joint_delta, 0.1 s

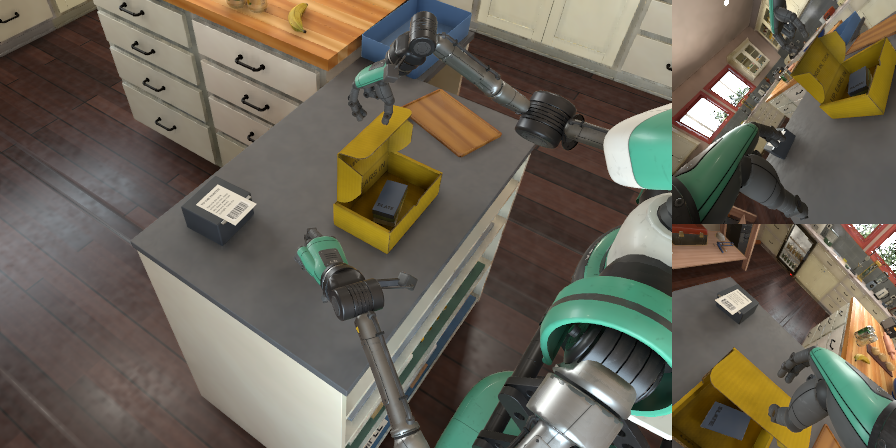R joints 78 14 -37 74 38 -101 24, 623 -93 1117, -11 -1 -99, 98 14 -11, 39, tips 15 20 124, 24 74 125, 6 74 125, -10 40 66, -21 39 60. L joints 17 61 -7 122 64 -50 -6, 517 237 1020, 40 -8 -91, -72 59 -37, 92, tips 15 7 124, 24 -100 125, 6 -100 125, -10 -40 66, -21 -40 60. Torso joints 277. Base. Camera 124 715 1871, 39 -52 -76, -81 -59 0

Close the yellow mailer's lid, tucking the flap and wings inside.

R496503499507496505503501t500500500i500500500m500499500r500500500l500500500 L500500500499501500499499t500500500i500500500m500500500r500500500l500500500 B500500500
